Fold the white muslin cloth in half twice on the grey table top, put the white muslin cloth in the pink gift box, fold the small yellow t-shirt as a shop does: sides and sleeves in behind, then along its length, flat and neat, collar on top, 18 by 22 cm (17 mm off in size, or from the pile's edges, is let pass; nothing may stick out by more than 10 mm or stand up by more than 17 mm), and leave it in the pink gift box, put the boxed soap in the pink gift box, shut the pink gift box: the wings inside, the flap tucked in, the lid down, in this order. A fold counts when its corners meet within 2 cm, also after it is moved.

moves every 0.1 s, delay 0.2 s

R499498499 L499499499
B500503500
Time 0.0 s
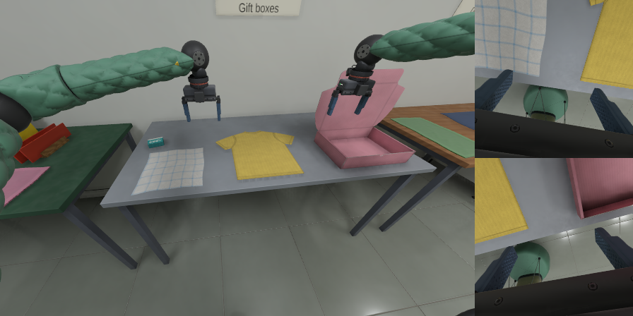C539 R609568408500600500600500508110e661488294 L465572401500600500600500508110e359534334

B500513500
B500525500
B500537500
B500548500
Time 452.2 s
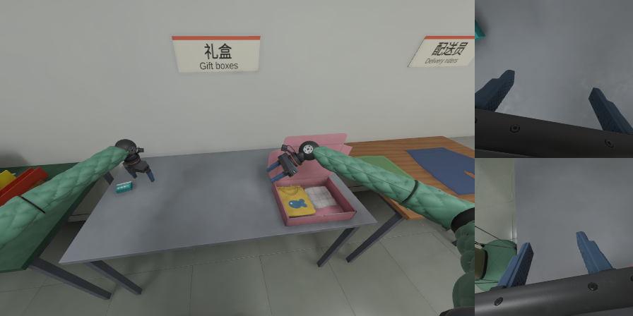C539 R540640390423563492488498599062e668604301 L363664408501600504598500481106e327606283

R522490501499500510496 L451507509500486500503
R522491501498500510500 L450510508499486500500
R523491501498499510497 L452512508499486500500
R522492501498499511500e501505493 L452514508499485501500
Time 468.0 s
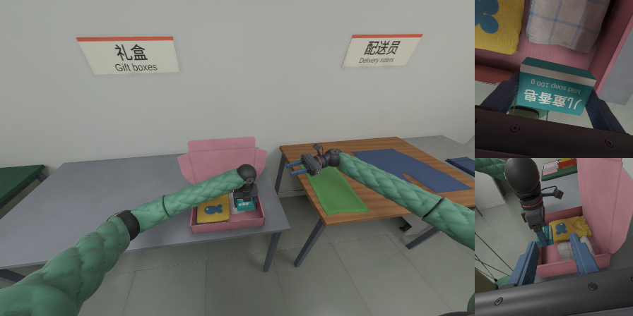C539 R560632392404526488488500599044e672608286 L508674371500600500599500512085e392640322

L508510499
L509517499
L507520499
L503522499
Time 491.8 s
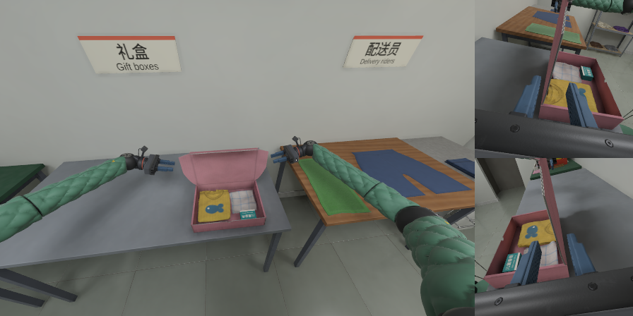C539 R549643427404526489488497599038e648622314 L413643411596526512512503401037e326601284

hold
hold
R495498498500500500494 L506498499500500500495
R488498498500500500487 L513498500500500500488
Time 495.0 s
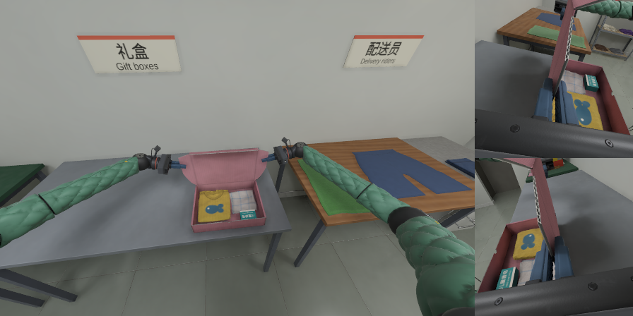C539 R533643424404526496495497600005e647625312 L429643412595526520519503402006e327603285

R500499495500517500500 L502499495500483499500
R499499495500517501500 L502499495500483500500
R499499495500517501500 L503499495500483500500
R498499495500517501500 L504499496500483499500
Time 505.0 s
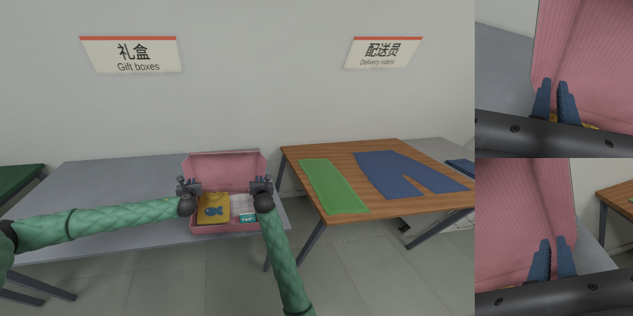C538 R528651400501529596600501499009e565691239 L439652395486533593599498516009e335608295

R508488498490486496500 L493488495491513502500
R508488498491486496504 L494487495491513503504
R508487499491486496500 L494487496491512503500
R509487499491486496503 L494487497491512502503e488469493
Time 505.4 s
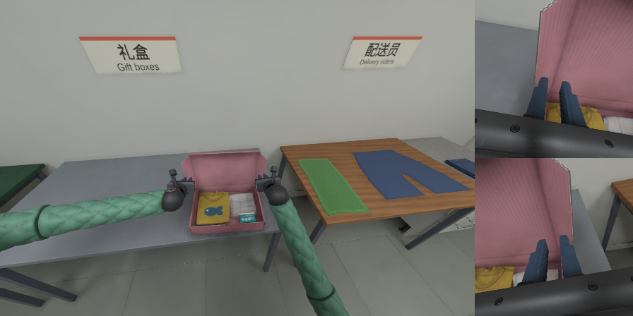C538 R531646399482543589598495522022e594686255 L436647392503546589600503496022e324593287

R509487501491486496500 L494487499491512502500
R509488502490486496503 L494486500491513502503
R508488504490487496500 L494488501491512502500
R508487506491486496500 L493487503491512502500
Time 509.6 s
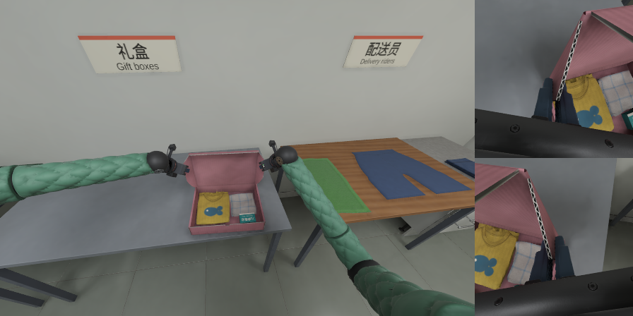C539 R531642410470576557588500547006e612667292 L434642402522576561594500466006e323570295

R497499497500511500500 L506499498500489500500
R497499498500511500500 L505498498500489500500
R497499498500511500500 L505498498500489500500
R497499498500511500500 L506498499500489500500
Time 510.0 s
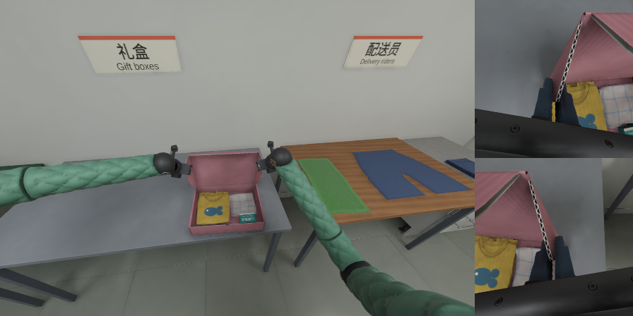C539 R530642409480577561595500532006e606670292 L436643402512576564598500482006e326574298

R496499498500511500500 L506499499500489500500e513504517
R497499498500511500500 L506499499500489500500e514506517
R497498498501510500500 L507498498500489500500e513507516
R497499498500510500500 L506498498500489500500e512506515
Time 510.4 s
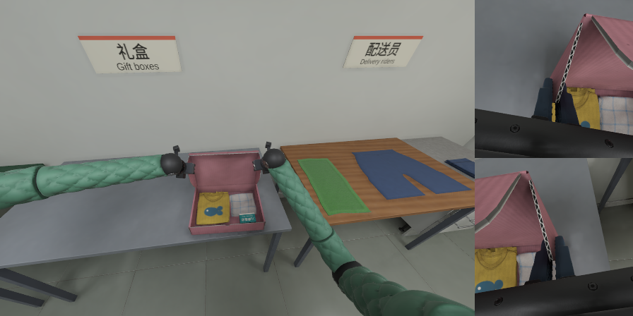C539 R528643409488577563598500519006e601671293 L437643402503576565600499496006e329576302

R496498498500510500500 L506498499500490501500e512506515
R497498499500509500500 L505498499500491501500e512506514
R498498499501508500500 L505498499500492500500
R498498499500507500500 L504498499500493500500
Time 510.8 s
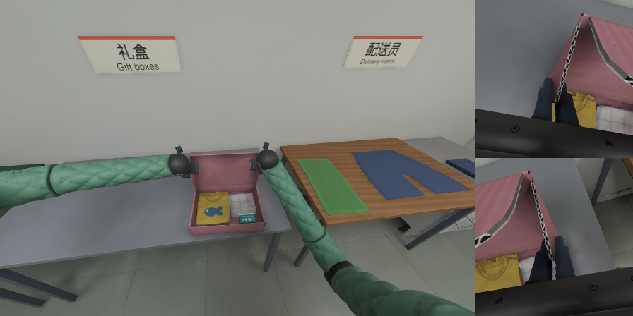C539 R527643408498577564600500504006e595673293 L439643401493576564599500511006e333578307

R498499498500505500500 L503499499500495500500
hold
hold
R501499499
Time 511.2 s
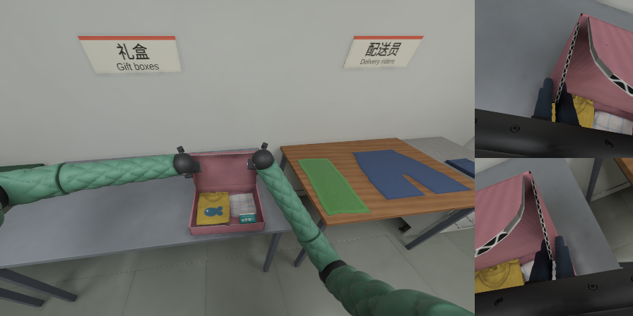C539 R526643408503576565600500496006e590674294 L440643401488576563598499520007e336579310

hold
R501499499500500500497 L502498500500500500497
hold
hold
hold
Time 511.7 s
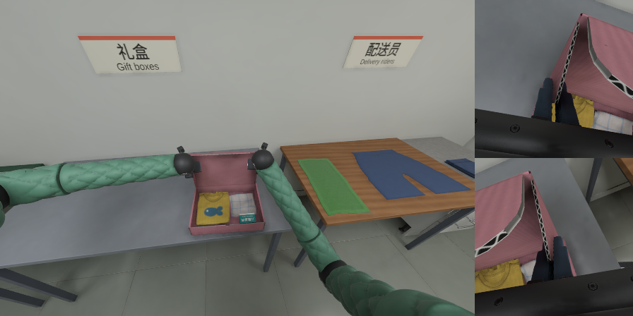C539 R526643408503576564600500496002e590674294 L440643402488577563598499520005e336579310

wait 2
R501500497501500500500 L501499497502500501500
R501500495503500500500 L501500494503500501500
R502501492504500500500 L502501492505500501500
R502502491505500500500 L502501490505500501500
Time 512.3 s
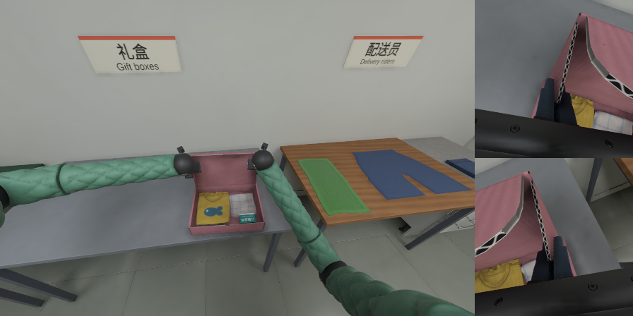C539 R526643407503575566600500495002e591675292 L440643401488575565598499520003e336580310

R502502489506500500500 L502502489506500501500
R502503488507500500500 L502502488507500501500
R502503487507500500500 L502503487507500501500
R502504487508500500500 L502503487508500501500e500508497
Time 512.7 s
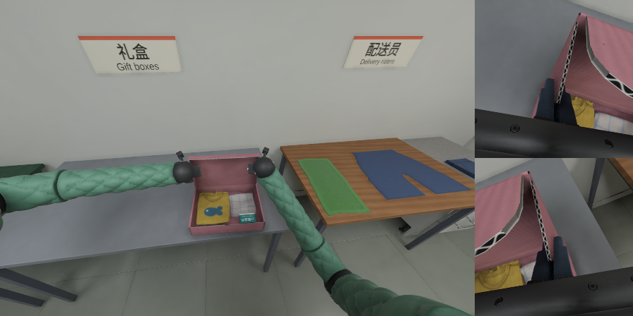C539 R526644404502569572600501496002e594677285 L440644397487569571598498519003e334583307

R502504487508500500500 L503504487508500501500e500509497
R502505487508500500500 L503504487508499501500e501512497
R502505487508500501500 L502505487508499500500e501512496
R502506487509500501500 L502505488508500501500
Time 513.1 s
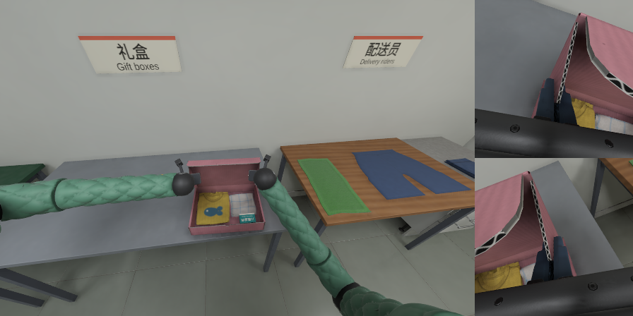C539 R526646399501560580600503496002e598679276 L441646392486560579598497520003e334587305

R502506488509500500500 L502506488508500501500
R502506488509500500500 L502506488508500501500
R502507488508500500500 L502507488508500501500
R502507488508501501500 L502507488508500501500
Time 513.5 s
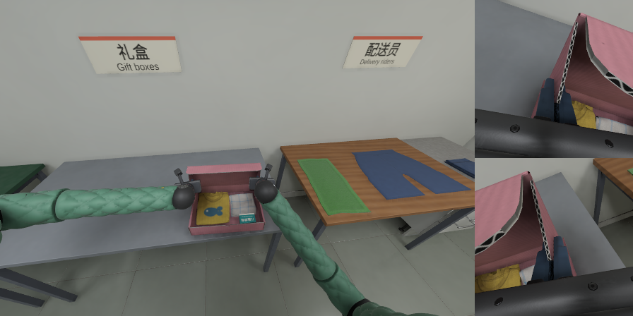C539 R527649394501550587600504497002e602681265 L441649388486549586598496519003e333592302

R501507489508501501500 L502507488508500500500
R501507489508500500500 L502507489507500500500e503510498
R502507490507500500500 L502507491507500500500
R502506492506500500500 L502506492506500501500
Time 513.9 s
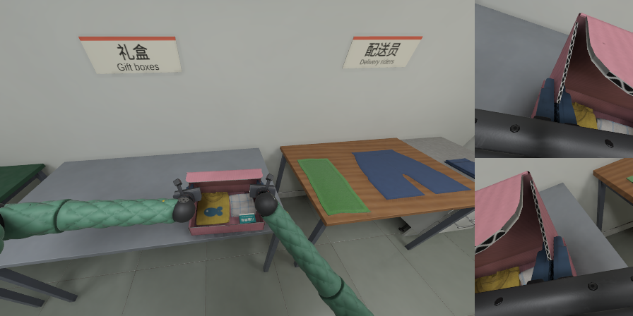C538 R527652390500539592600506497002e604682254 L441652383485539591598494518003e333597300

R501505494505500500500 L502505493505500500500
R501504495504500500500 L502504495504500500500
L502502497
R501500498
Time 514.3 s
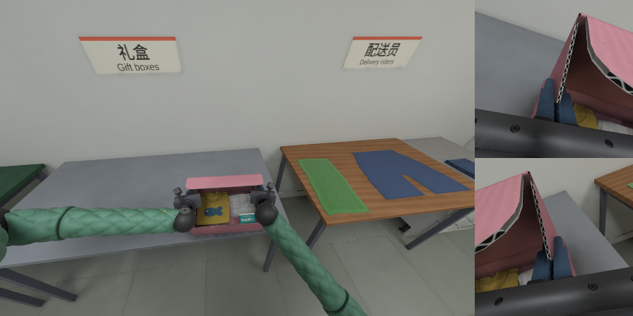C538 R527655388500531595600506498002e605683247 L441655381485531594598493518003e334601299

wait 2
R501501497501501500500 L502501497501500500500
R501503496502501500500 L502503496502500500500
R501504495504500501500 L502504495504500500500
R502505495505500500500 L502505494505500500500
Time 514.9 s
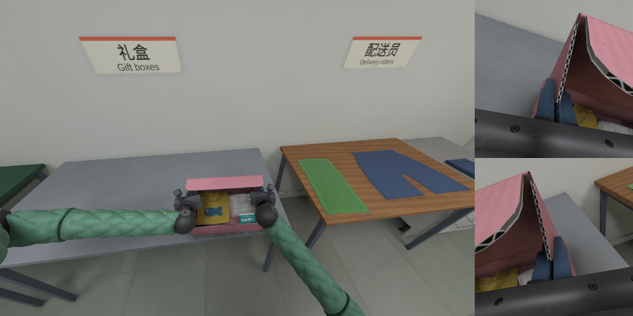C538 R527655387500530595600506498002e605683246 L441655381485530594598493518003e334601299

R503506496505500500500 L503506495505499500500e506508503
R503506498505500500500 L503507496506499501500
R503507500506500501500 L504507497506499501500
R503507500506499501500 L504508498506499501500
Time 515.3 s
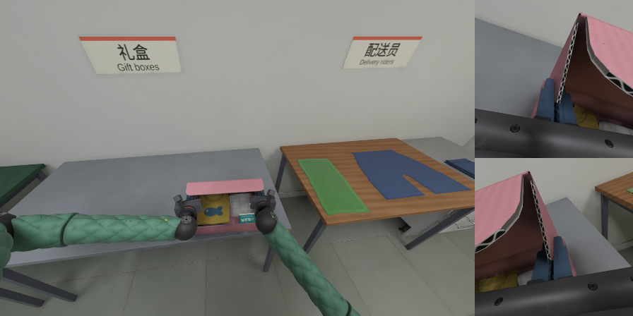C538 R528658386500523597600507499002e605683240 L442658379484523596598492518003e335605299

R504507501505499500500 L504507499506499500500
R504507502505499500500e498501496 L504507499506499501500
R504507502506500501500e495502495 L504507500506499501500
R504507502506500500500e492503494 L504508500506499500500
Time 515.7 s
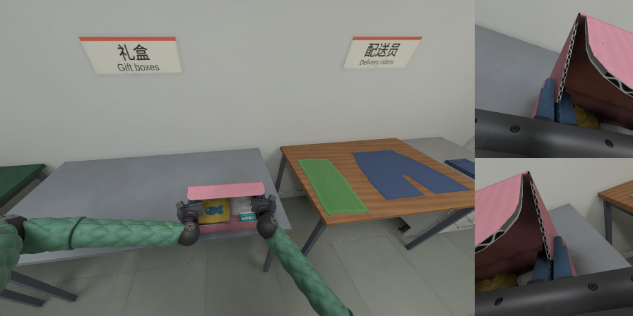C538 R529662387498513599600508501002e604684233 L443662378483513598598492519003e338610299

R503507502506500500500 L504507500506499500500
R503507503505500501500 L504507499506499501500
R503506502505500501500 L503507500505500501500
R503506501505500500500 L503506499505500501500e508506505
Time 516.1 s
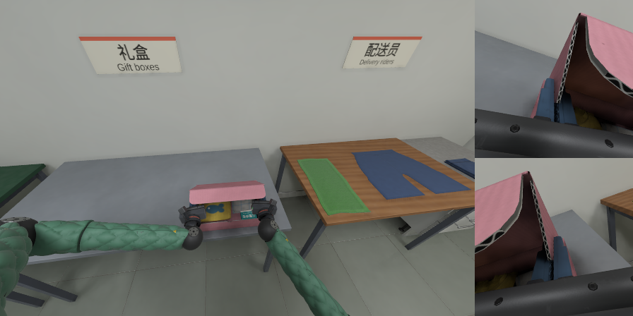C538 R530664388497506600600509503002e601684230 L444664378481506598598491519003e341614300

R503505500504500500500 L503506499505499500500
R502504500503500500500 L503504499504499500500
R502503500502500500500 L503503499503500501500
R501503499502500500500 L502503499503500501500
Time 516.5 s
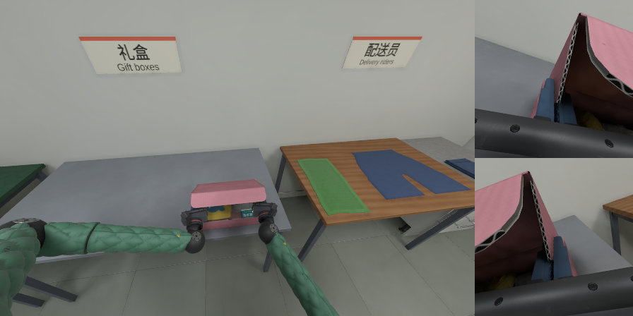C538 R531668388496498600599509505002e595686225 L445668378480498598598490519003e344617301

R501502498
hold
hold
L501499499
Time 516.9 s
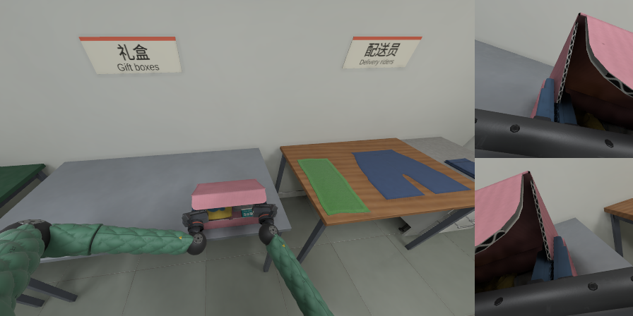C538 R531669388495495600599509505002e592687223 L445669378480495598598490519003e345619301

R501499499500500500513
hold
hold
hold
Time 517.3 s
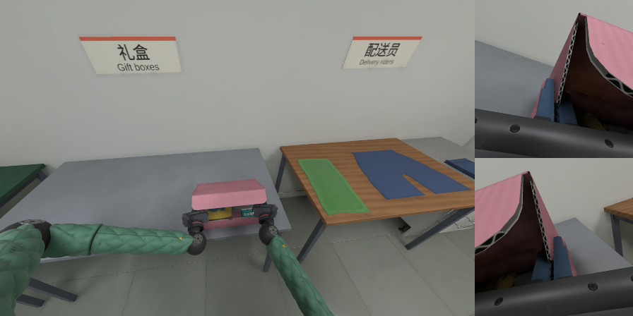C538 R531669388495495600599509505008e592686223 L445669378480495598598490519003e345619301

R500499499500501500514
hold
hold
hold
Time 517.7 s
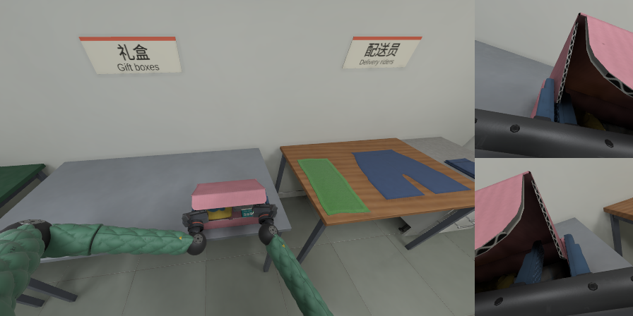C538 R531669388496495600599509504030e591687223 L445669378480495598598490519003e345619301

R502499489
R502500478
R502500467500499500500e506494474
R503500462499498499505e515491472
